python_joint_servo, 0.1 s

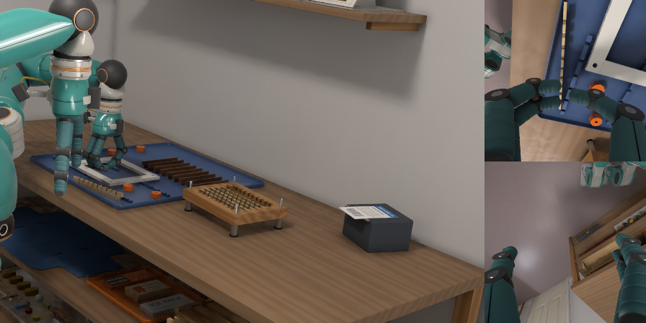R joints 67 143 2 108 -31 108 122, 292 -329 270, 0 0 -100, 0 100 0, 126, tips 0 -75 146, 12 74 147, -12 74 147. L joints 127 123 -75 133 -66 96 88, 336 376 65, 0 0 -100, 67 75 0, 9, tips 0 13 129, 12 -13 131, -12 -12 131. Torso joints 307. Base. Camera 382 -1534 637, 14 95 -26, 99 -12 11
right.servo_j([1.172, 2.489, 0.034, 1.884, -0.549, 1.894, 2.125])
right.gripper.move(0.126)
right.move_thumb(0.000, -0.075, 0.146)
right.move_index(0.012, 0.074, 0.147)
right.move_middle(-0.012, 0.074, 0.147)
left.servo_j([2.213, 2.146, -1.310, 2.322, -1.144, 1.680, 1.543])
left.gripper.move(0.009)
left.move_thumb(0.000, 0.013, 0.129)
left.move_index(0.012, -0.013, 0.131)
left.move_middle(-0.012, -0.012, 0.131)
torso.move(0.307)
base.move(0.000, 0.000, 0.000)

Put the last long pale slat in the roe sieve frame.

right.servo_j([1.170, 2.488, 0.033, 1.886, -0.551, 1.892, 2.125])
left.servo_j([2.202, 2.220, -1.347, 2.360, -1.162, 1.657, 1.503])
left.move_thumb(0.000, 0.014, 0.130)
left.move_index(0.012, -0.013, 0.130)
